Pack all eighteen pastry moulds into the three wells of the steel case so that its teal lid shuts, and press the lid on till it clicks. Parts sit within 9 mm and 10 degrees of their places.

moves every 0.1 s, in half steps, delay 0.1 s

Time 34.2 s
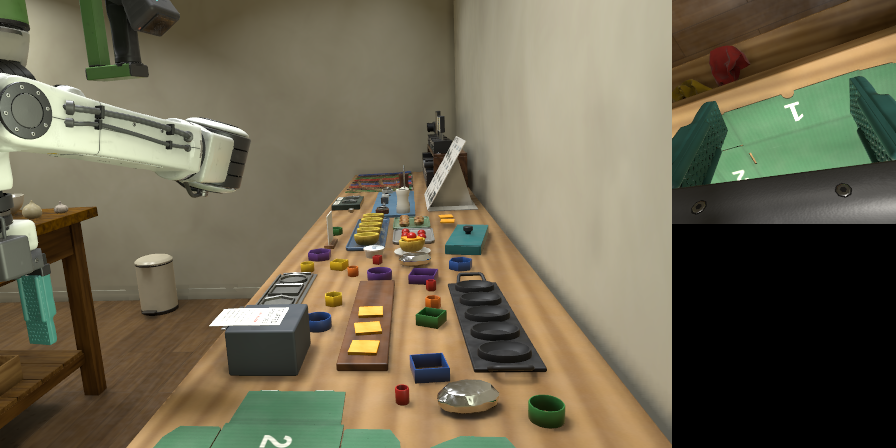C512 R417555370500600500528500596094e456512441

hold
B502500501
B506501503
B512502506
B519503510
B524504513
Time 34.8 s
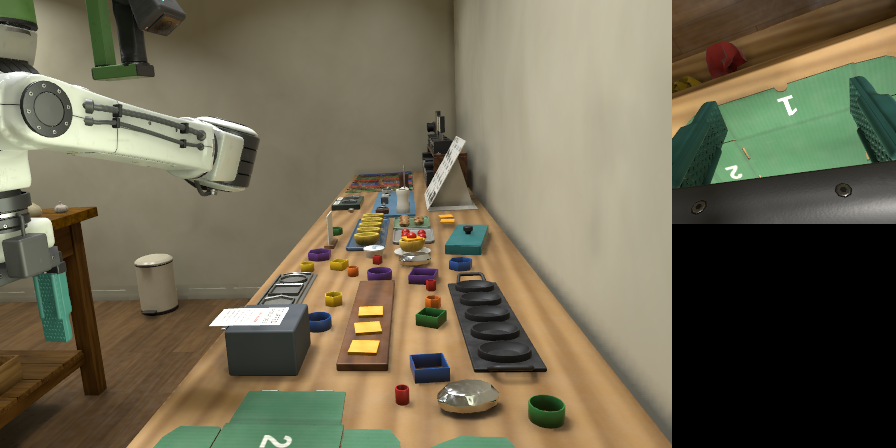C512 R422555371500600500527500596094e459512442

B528504514
B531505516
B534506518
B536506518
B536506518
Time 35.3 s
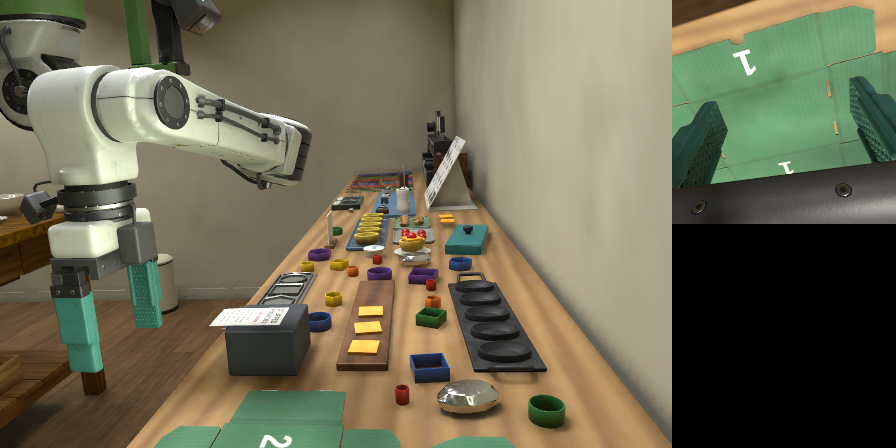C512 R446555378500600500521500598094e478512450

B534505518
B532505517
B530505516
B526504514
B520503511
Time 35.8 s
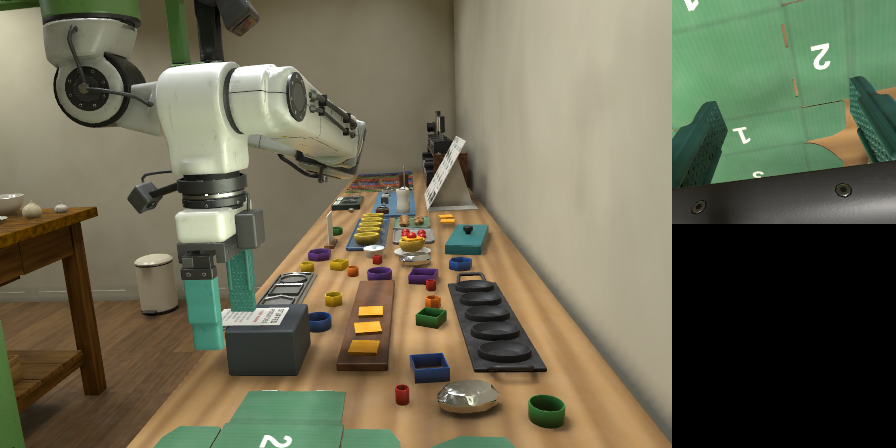C512 R471555386500600500514500599094e498512461

B514502507
B509502504
hold
hold
hold
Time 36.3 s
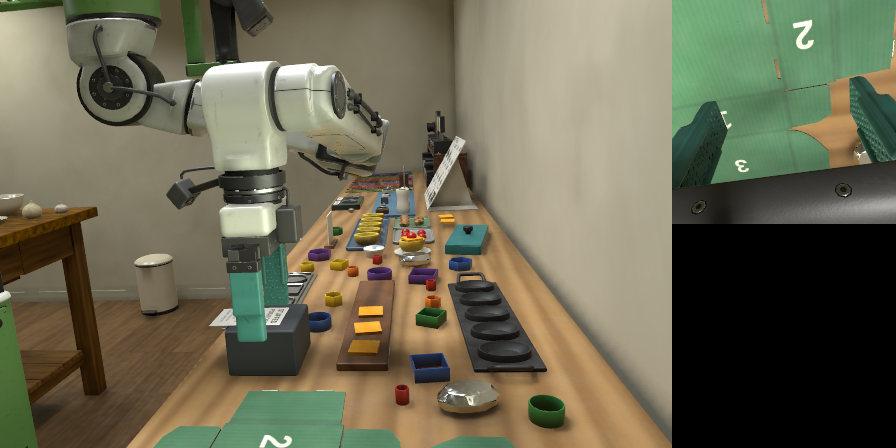C512 R479555389500600500512500599094e506512465

hold
R502508502e503494506
R507518505500502500460e503492512
R517522513500514500460
R524522516500528500460
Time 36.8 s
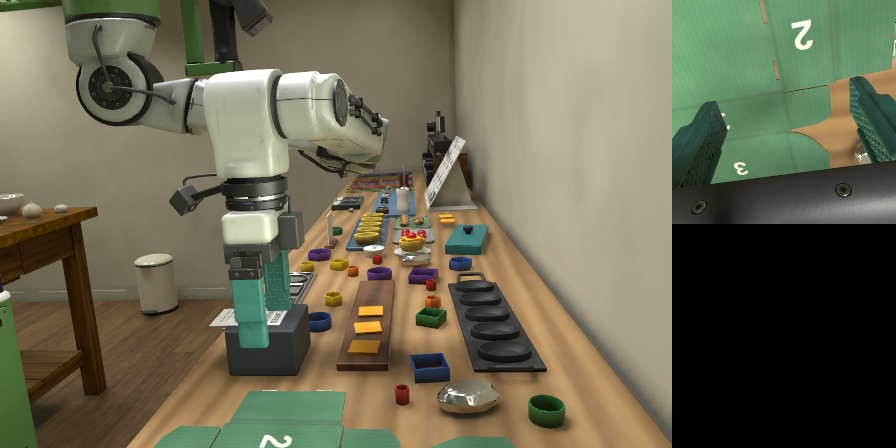C512 R480558390500600500514500599094e506511466

R528522520500536500500
R528522520500536500460
R530518519500536500460
R530518519500536500461
R530516521500536500500e501490530
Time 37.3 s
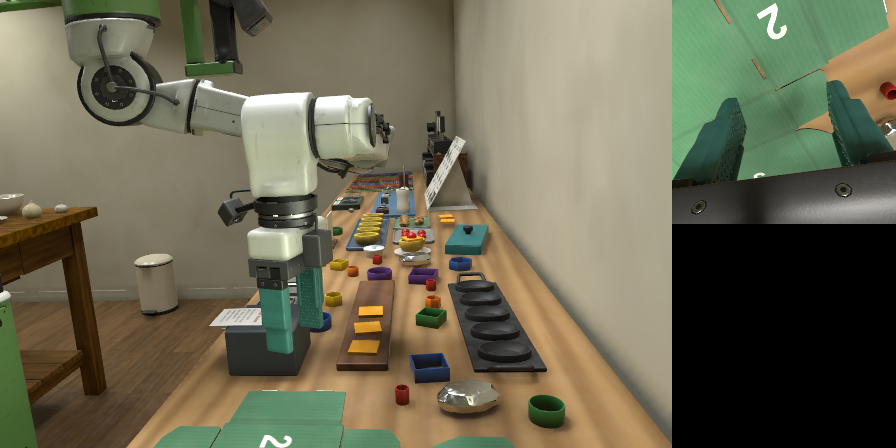C512 R487564395500600500545500589058e506512474

R530516521500536500500
R530514521500536500500
R530514521500536500500
R530514521500536500500
R530514521500536500500
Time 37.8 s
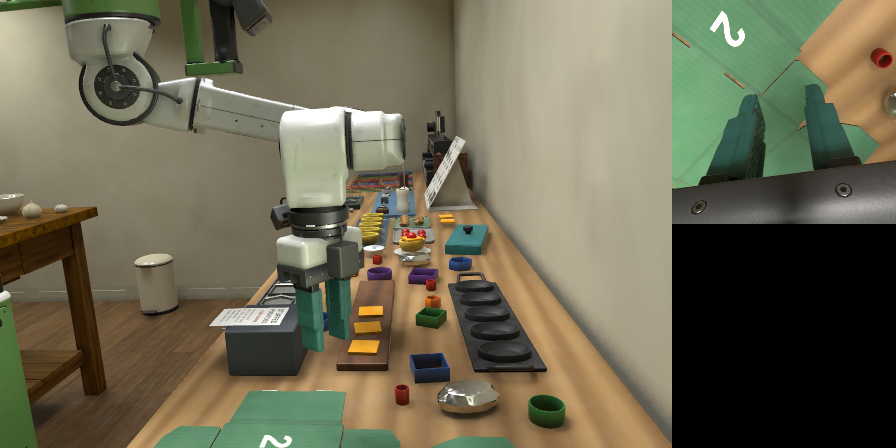C512 R495568400499600500572500569033e506511482

R530514521500536498500
R530516521500536498500
R530516519500536500500e500488520
R532514519500534500500
R530514521500536500500
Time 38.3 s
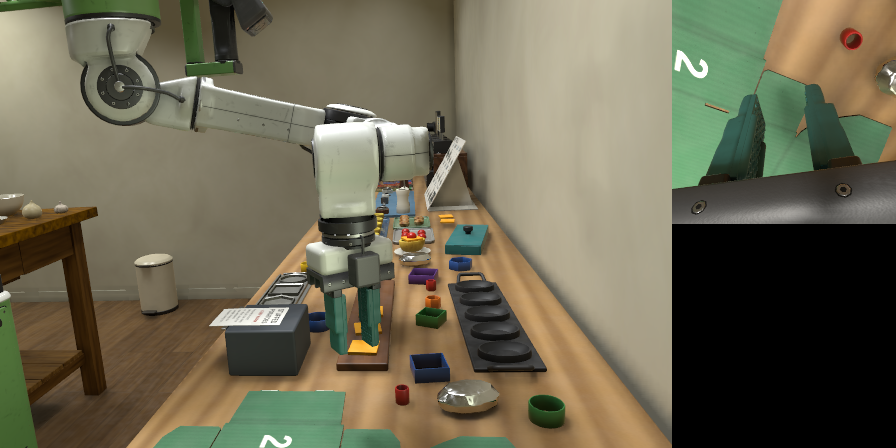C512 R504572406500600500591500542033e505509488

R530514521500536500500
R532516521500536500500
R530516519500536500500
R530518521500536500500
R528518520500536498500
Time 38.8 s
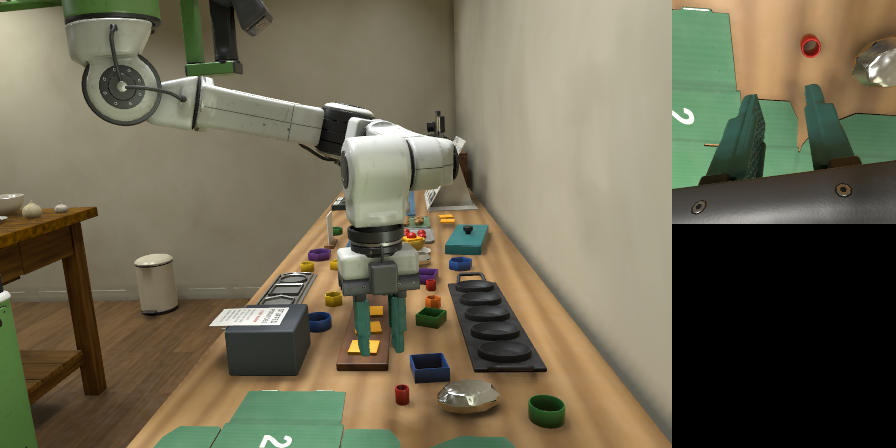C512 R512577411499600500600501509033e504509493

R528520518500536498500
R524522518500536500500e499496508
R517522513500536500500
R511516507500532500500
R504508502500520500500
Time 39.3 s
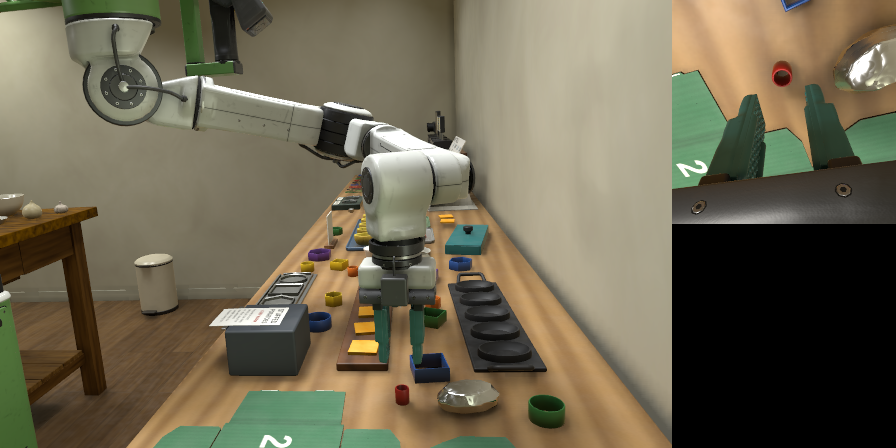C512 R518582416500600500597500476033e504508496

R500502500
hold
R498500500500500500500
R500504500
R500528502
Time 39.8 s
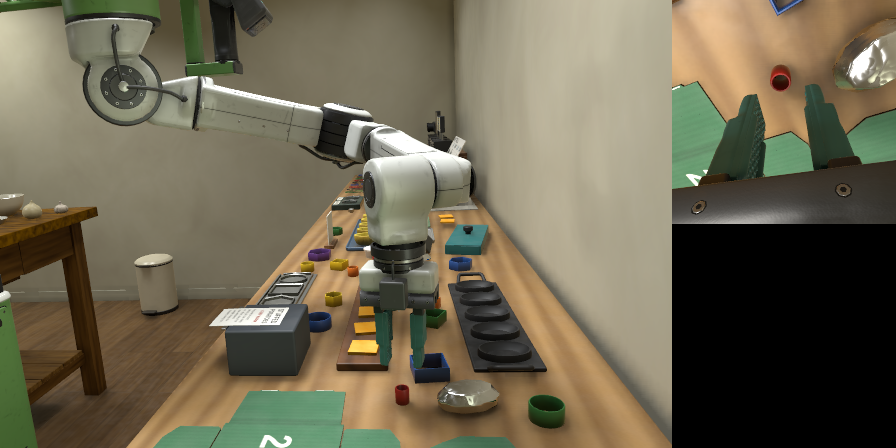C512 R518583416500600500595500470033e504509496

R498554504
R498560504
R498548502
R498526500
R500510500
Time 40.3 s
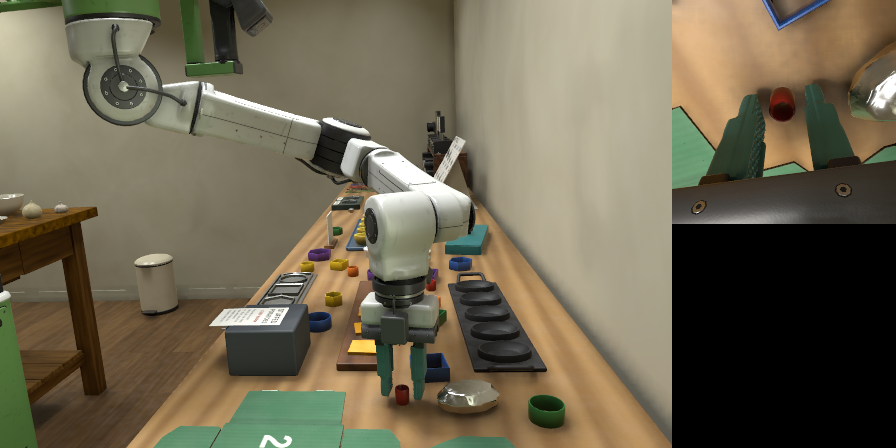C512 R518595417500600500595500470033e502516495

hold
hold
R500498500500500500482
Re502492500
hold
hold
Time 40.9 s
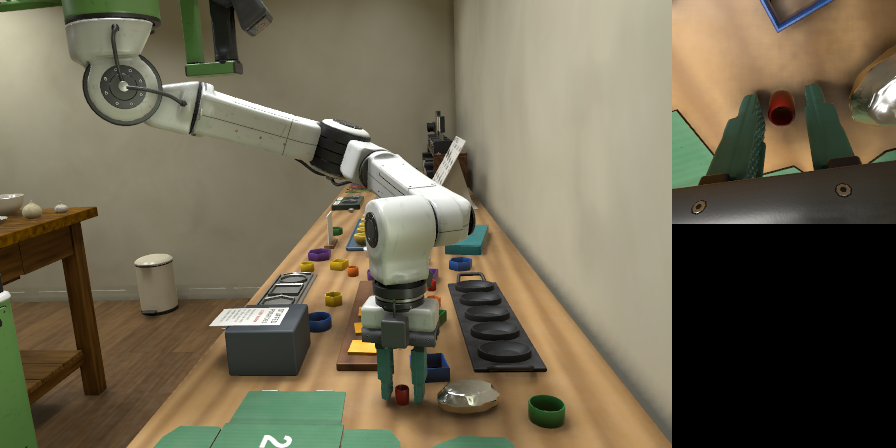C512 R518596417500600500595500470033e502516495

hold
hold
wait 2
R498500500500500500495
hold
hold
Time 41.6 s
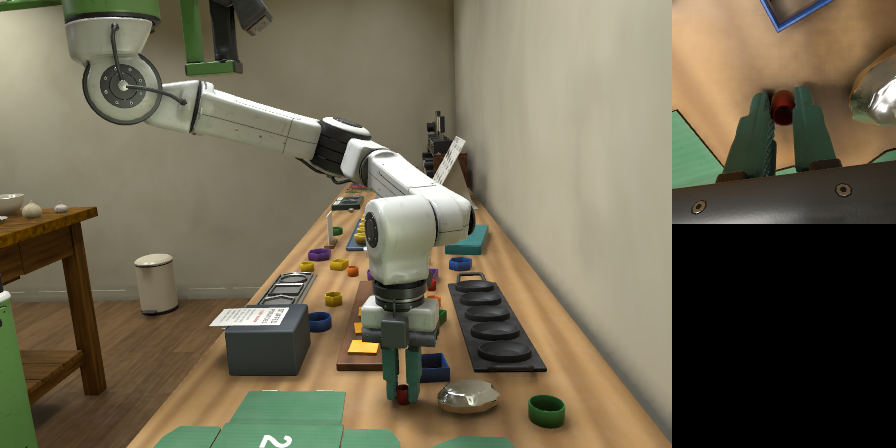C512 R518596417500600500595500470018e502515495

R500498500
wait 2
R500500500
R498486504
R497462510
R491448531
R478452564500498500500
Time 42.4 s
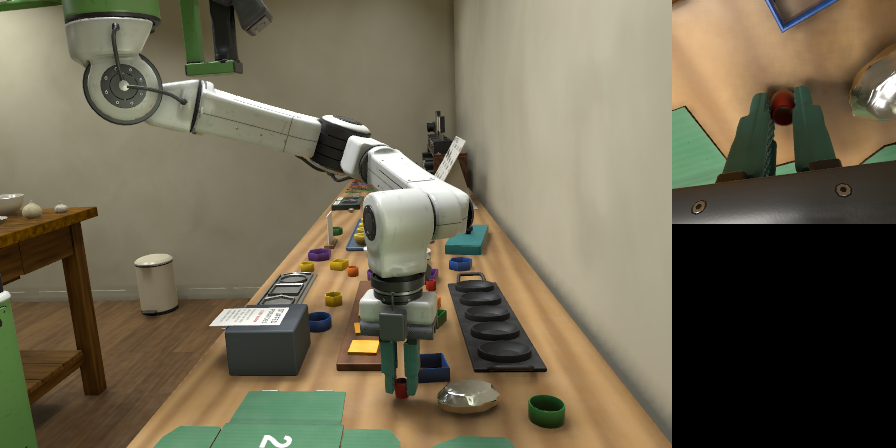C512 R518592418500600500595500470018e502514496

R470462589500496500500e472470591
R466472597e462472596
R465482600500498502500e454476594
R465486602500496502500
R465490602
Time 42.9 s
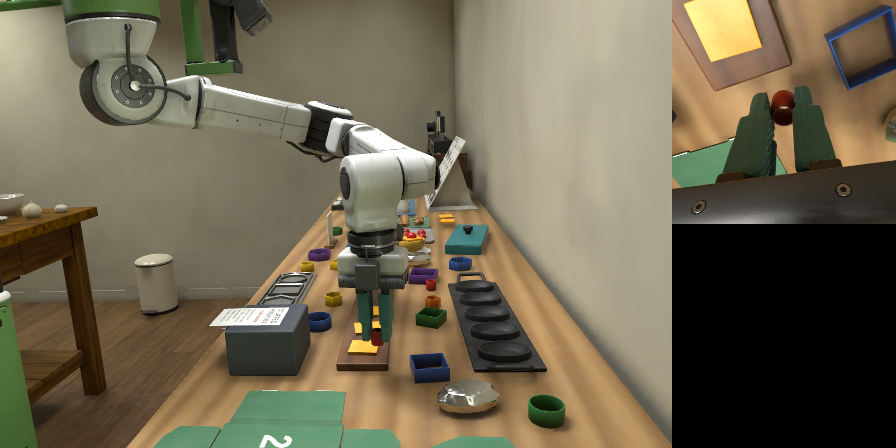C512 R511583440500600499596500472018e494507519

R465492602502496500500
R465494602502496500500
R465496602
R465498602500496502500
R465500602e394502570
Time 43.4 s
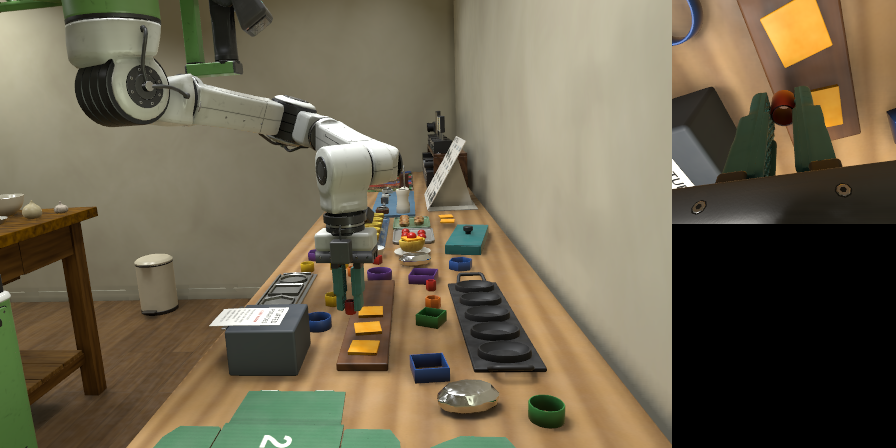C512 R501581467500600500597500475018e474502542

R465500602500496500500e387502562
R465502602e388494552
R467502601502496500500e383506542
R465502602e381506535
R465504602500496500500e390488526
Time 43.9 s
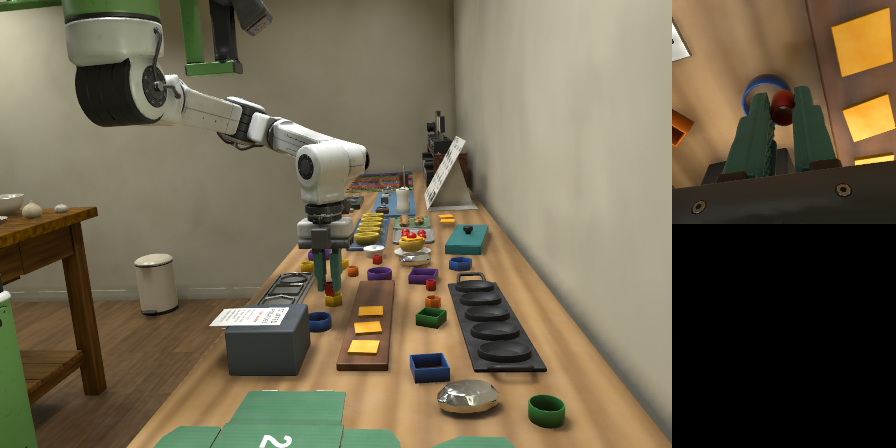C512 R492581494500600500598500479018e444502558

R465506602
R467506601500496500500
R467506601
R465508602500496500500
R465508602
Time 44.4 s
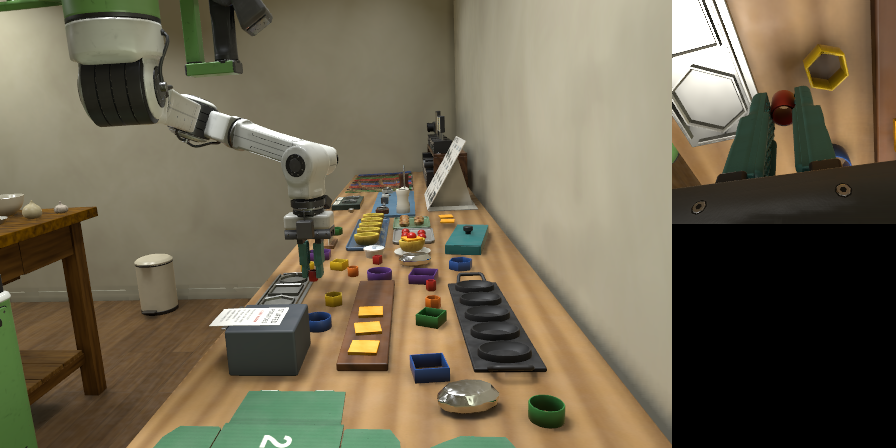C512 R483583522500600500598500482018e416497563

R465510602502496500500
R467512599
R467516599500496500500
R467520599e459500492
R471522581500496500500e475502494
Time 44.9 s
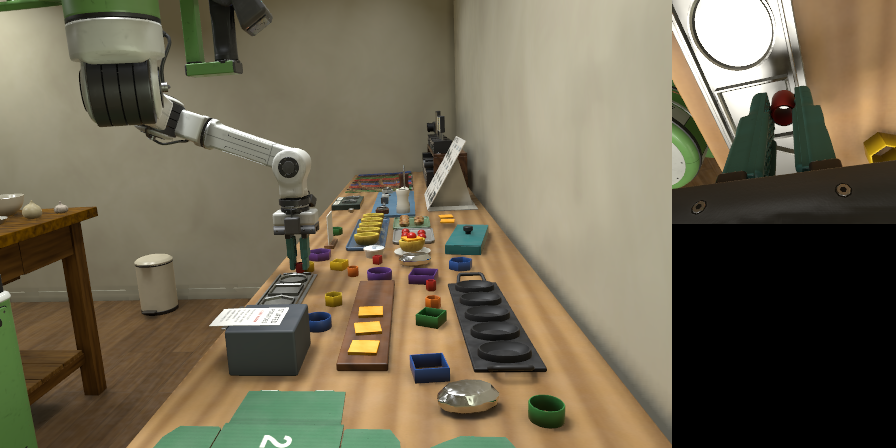C512 R474586549500600500599500485018e399495562

R482522550e490506497
R492516523e498510498
Re498510498
hold
R500500498
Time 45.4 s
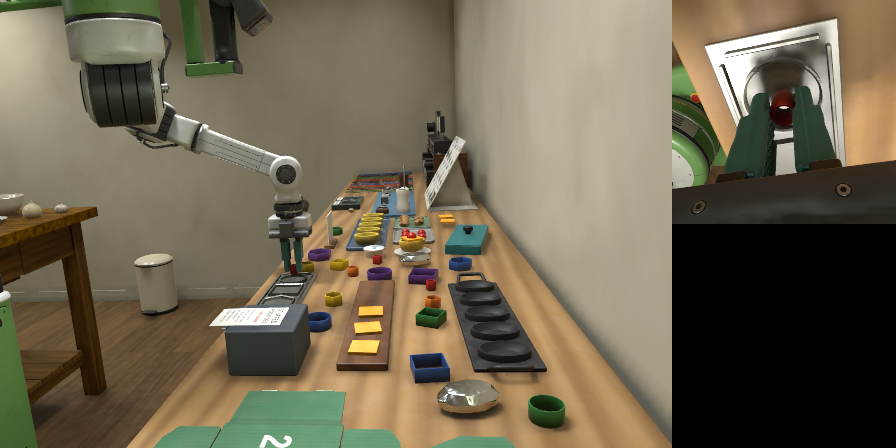C512 R470591562500600500599500487018e395497561

R500500500500498500500
hold
hold
R498502496
R495506492
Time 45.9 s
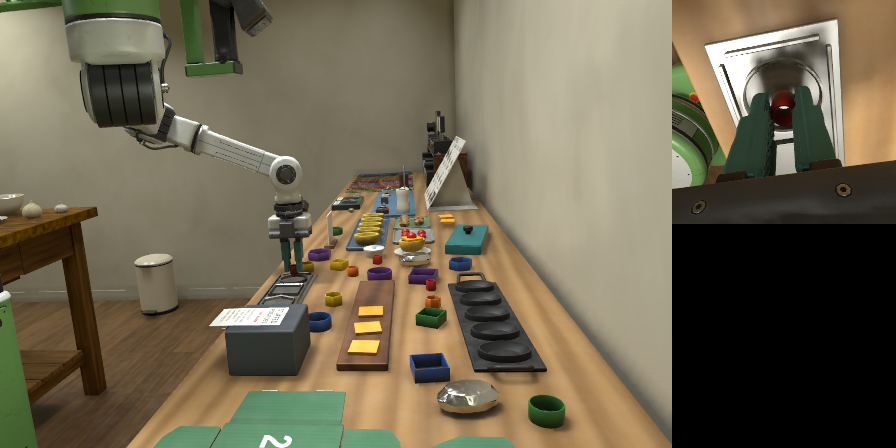C512 R470591561500600500599500487018e395497560

R497510494
R500510498
R500512500
R500514500
R500510500
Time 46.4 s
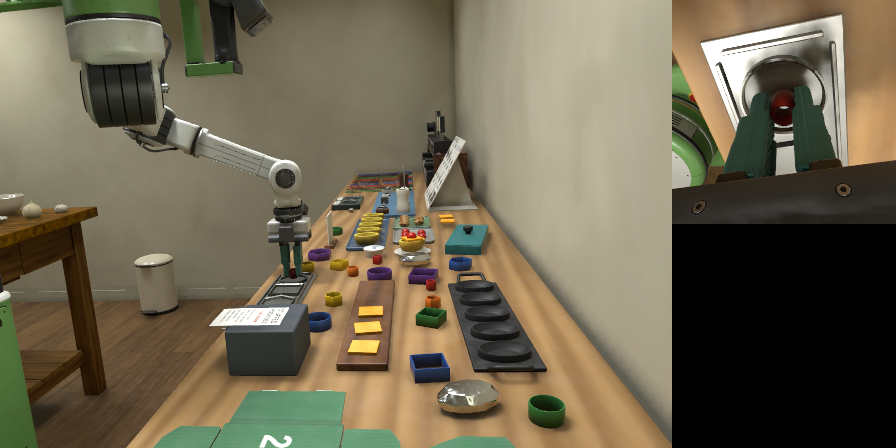C512 R469593561500600500599500487018e395498560

hold
hold
R500500500500500500510
R500500500500500500508
hold
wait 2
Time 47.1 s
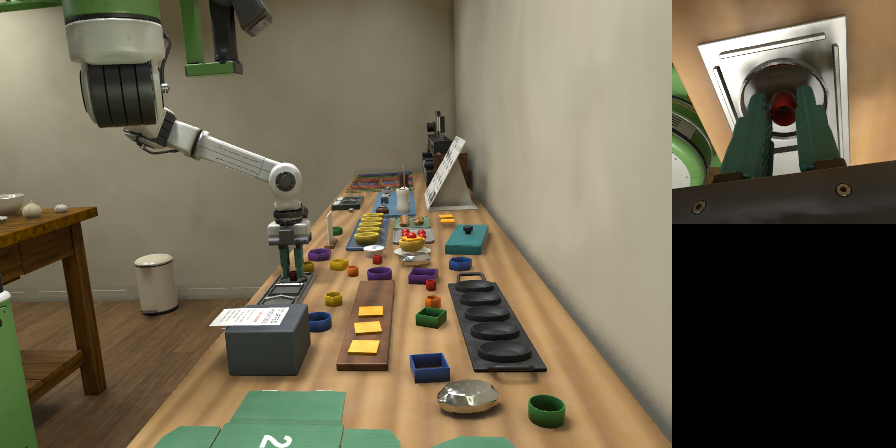C512 R469595561500600500599500487026e395499560

hold
hold
hold
R502472500
R512448501500498500515
R543448508500486500500e535472511
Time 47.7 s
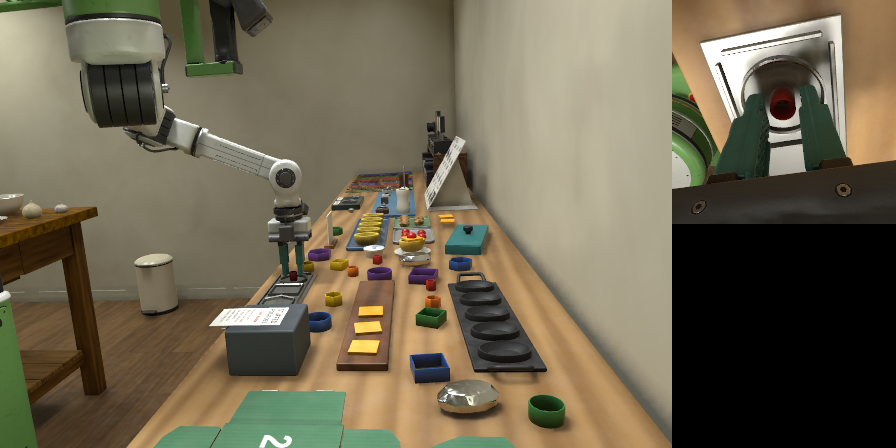C512 R470591561500600500599500488026e395498560

R578462515500472502500e570482516
R596476520500466502500
R602488519500464500500
R602504519500464500500
R596514520502464500500
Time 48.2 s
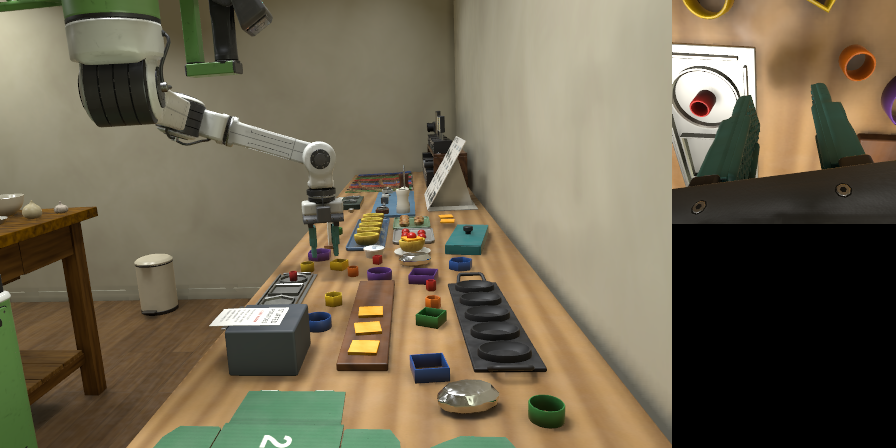C512 R492584565500600499599501514041e412496563

R571522514502464500500e572520494
R543526508502468498500e544516494
R518518504502480498500
hold
hold
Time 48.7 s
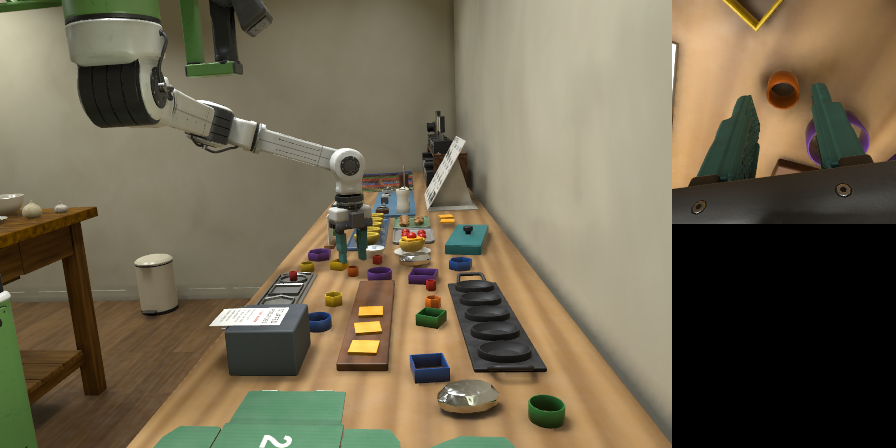C512 R505589567500600500592500539041e428501562

R498498500500500500500
R498502500
R498514500
R498528498
R500532498
R500526500
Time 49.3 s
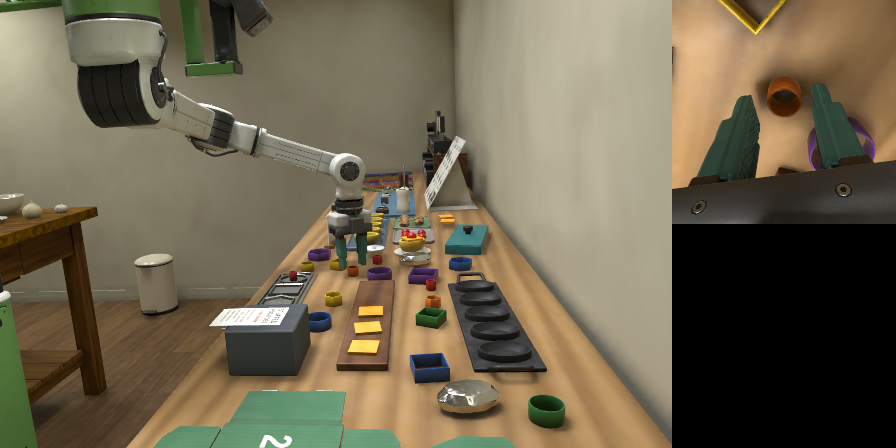C512 R505593567500600500592500539041e428503561

R500514500
hold
hold
R500500500500500500481
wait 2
R500498500
hold
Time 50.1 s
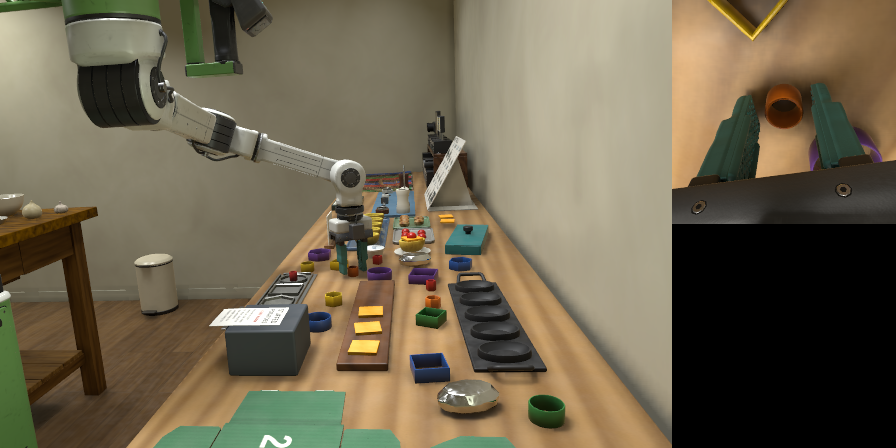C512 R505596567500600500592500539041e429506561

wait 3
R500500500500500500495
hold
hold
R492476499
R478452496500502500500
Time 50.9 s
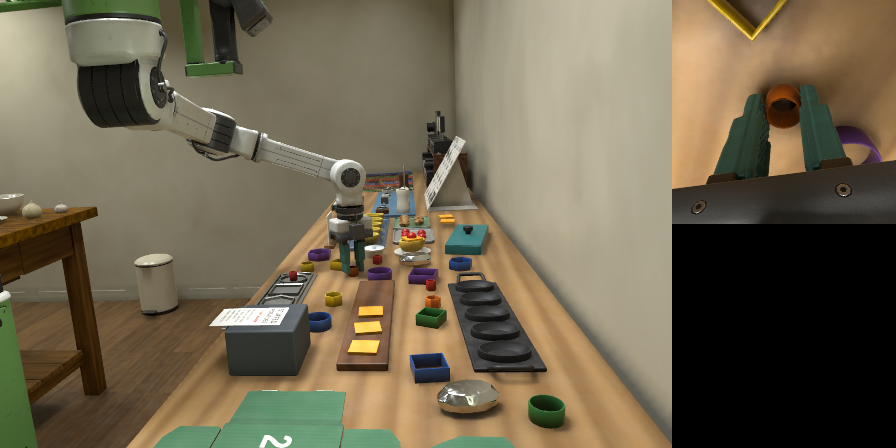C512 R505595567500600500592500539026e429506561

R447446491500514500500e445454513
R418458483500528500500
R402468481498534500500
R398480479498536500500
R396494479498536502500e405478490
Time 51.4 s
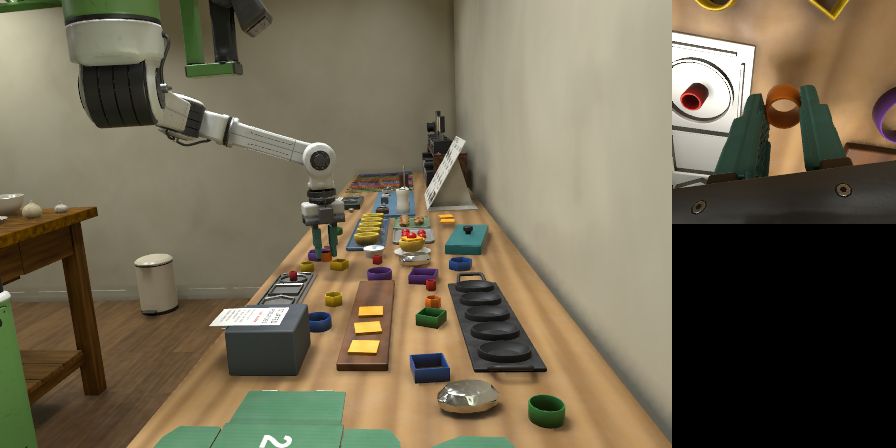C512 R487584564501600500598499520026e412496563

R402506479500534502500e417478487
R434516486500534500500
R467522493498532500500
R490516499498520502500
R496506500500508500500
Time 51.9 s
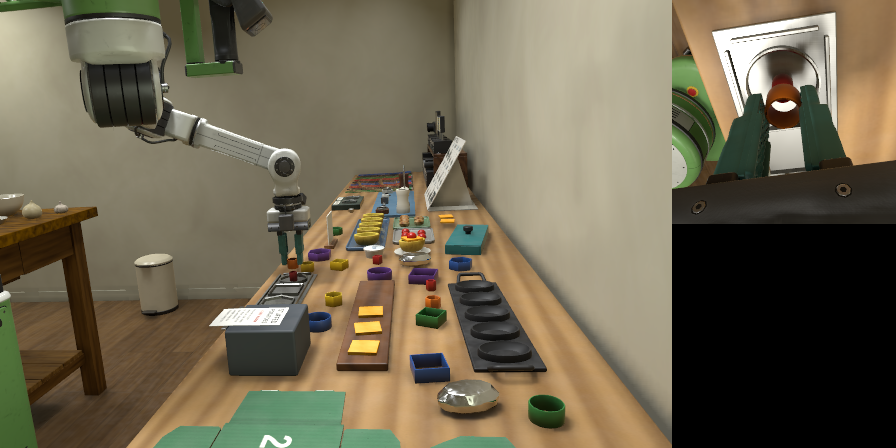C512 R469587560500600500599500490026e394493561

R500500500
hold
hold
R500502500
R500506498
R500518498
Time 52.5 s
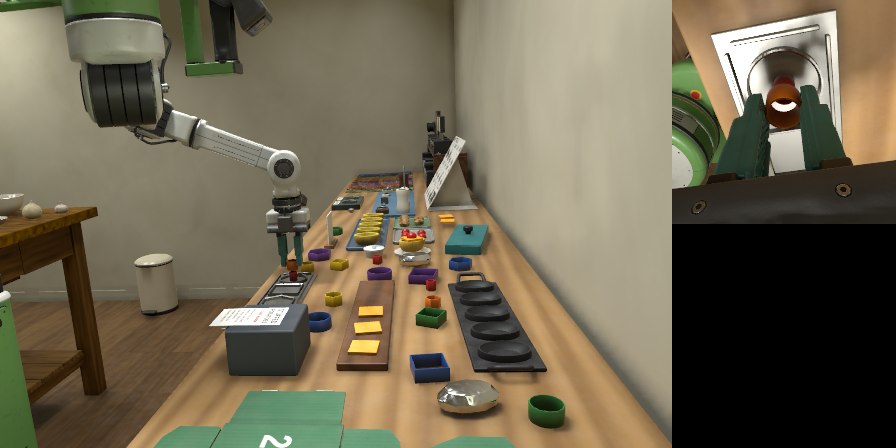C512 R469587561500600500599500488026e394494561

R500528500
R500530500
R500526498
R500514500
hold
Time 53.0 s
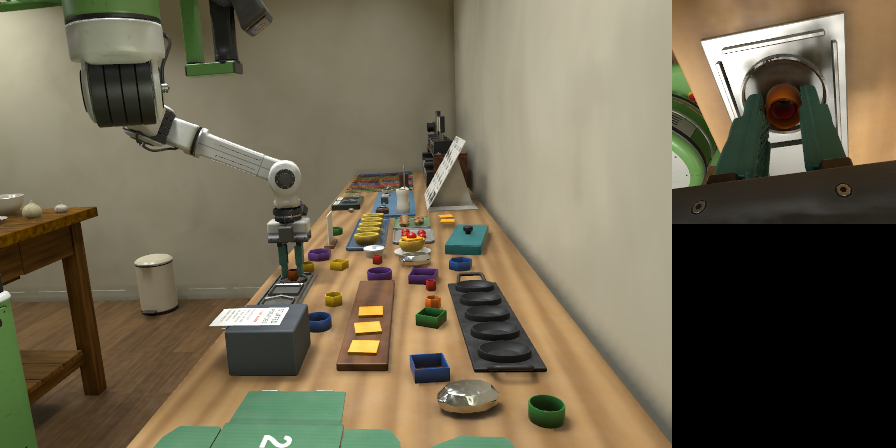C512 R469594560500600500599500488026e395498560

hold
hold
R500500500500500500510
R500500500500500500509
hold
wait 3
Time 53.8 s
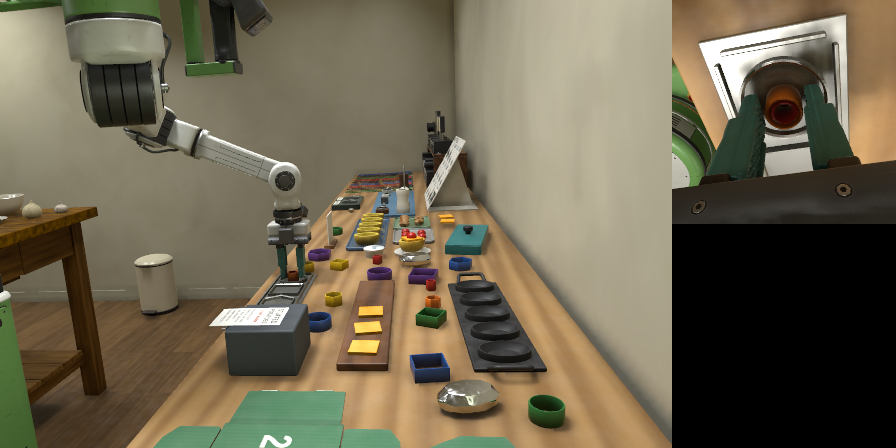C512 R469594560500600500599500488035e395499560

hold
hold
R500474502
R503448510500500500514
R512444539
R520460572e519480506
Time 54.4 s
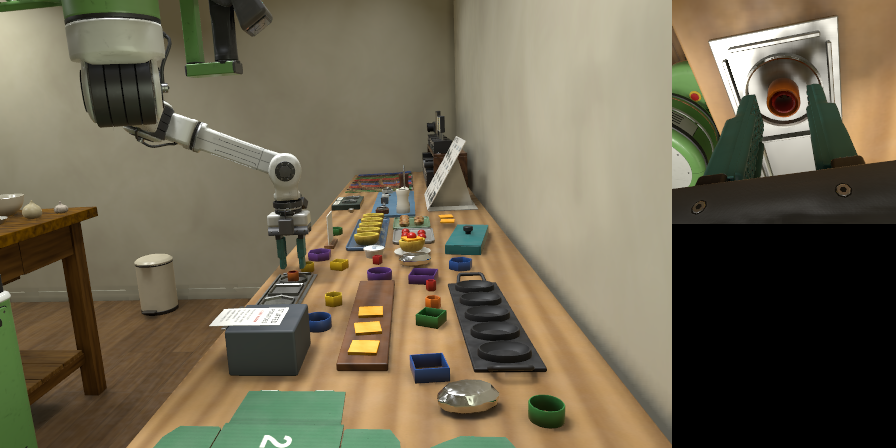C512 R470587562500600500599500488035e394496560

R526484592e531494507
R526504592
R520522568
R512528539
R505520516
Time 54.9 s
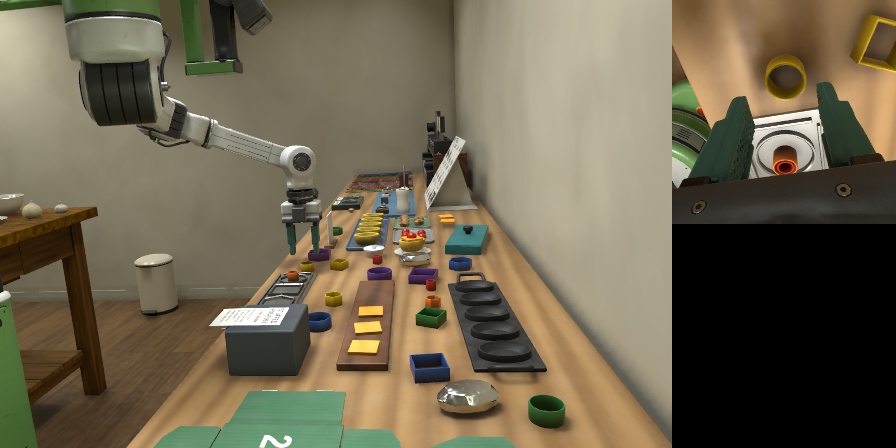C512 R476587583500600499599500488049e402496562

R500508504
hold
hold
R500516498
R502530498
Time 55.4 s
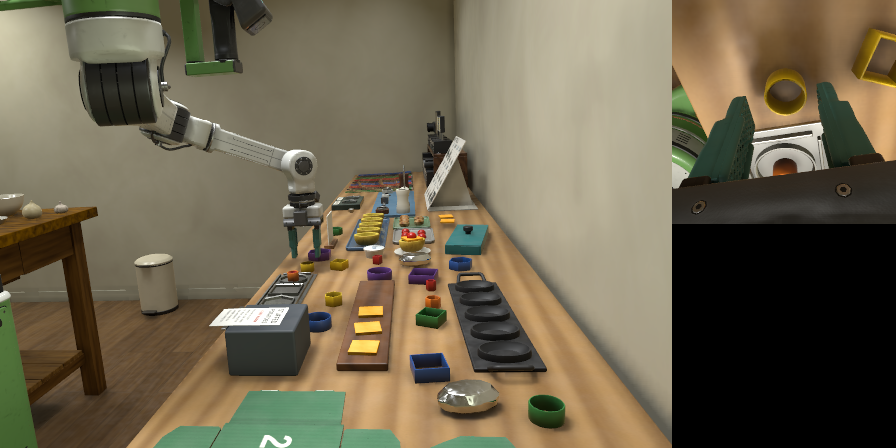C512 R476589584500600500599500488049e403498562

R502532498
R500526498
hold
R500504500
hold
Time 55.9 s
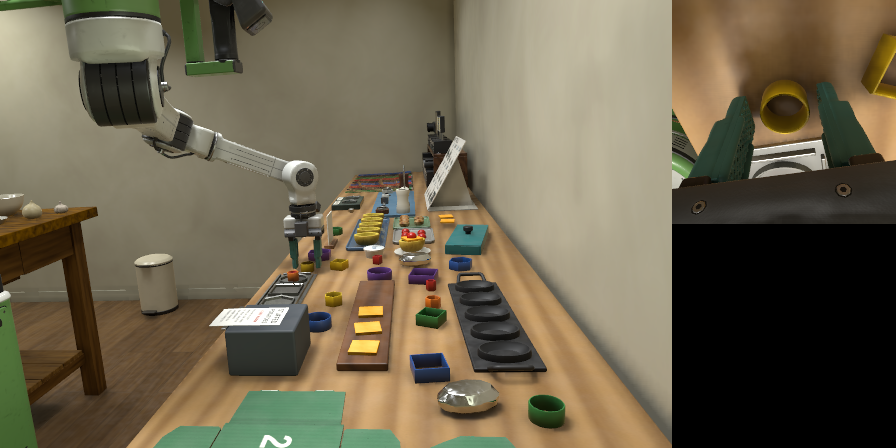C512 R476595584500600500599500488049e404503561

R500500500500500500482
hold
hold
hold
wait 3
R500498500500500500495
